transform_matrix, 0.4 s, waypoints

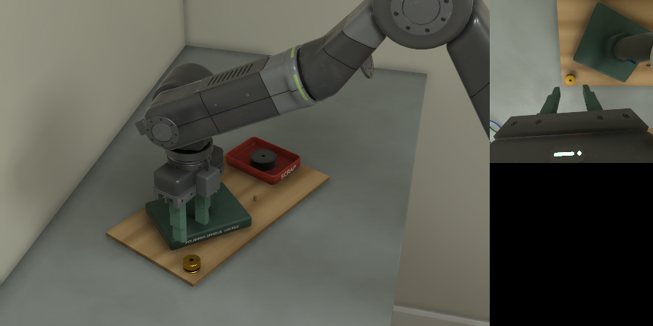R 655 -77 95, 1 1 -100, -36 -93 -1, 44. Camera 356 798 828, 20 -81 -56, -97 -24 0
matrix: 0.933 -0.360 0.011 0.655 -0.360 -0.933 0.006 -0.077 0.008 -0.010 -1.000 0.095; gripper: 0.044

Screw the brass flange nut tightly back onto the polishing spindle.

matrix: 0.963 -0.269 0.000 0.655 -0.269 -0.963 0.001 -0.074 0.000 -0.001 -1.000 0.023
